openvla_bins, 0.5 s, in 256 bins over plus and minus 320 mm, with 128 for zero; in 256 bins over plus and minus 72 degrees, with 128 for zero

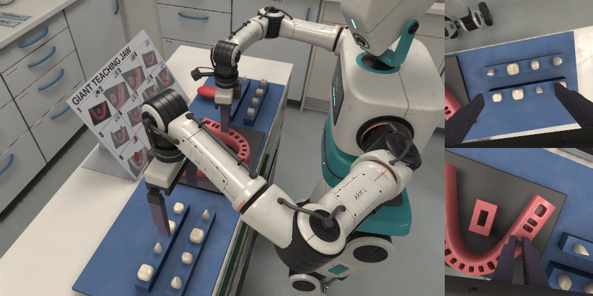R 9 -70 1102, -1 70 71, 13 -71 70, 14. L -95 123 751, 0 71 71, -35 66 -67, 128. Base. Camera 799, 0 -71 -70

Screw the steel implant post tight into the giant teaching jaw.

128 128 128 128 201 203 15 128 128 128 128 128 128 255 128 128 128
